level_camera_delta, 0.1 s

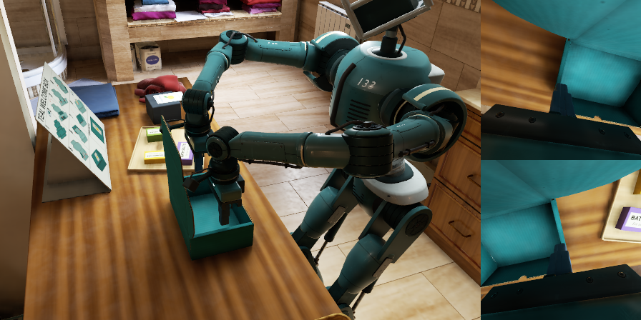R -99 675 976, -1 100 3, -35 -3 93, 0. L -21 674 762, 1 100 -3, -35 3 94, 0. Base. Camera 778, 1 55 83, 100 -3 0

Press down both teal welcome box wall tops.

R500511500 L500511500
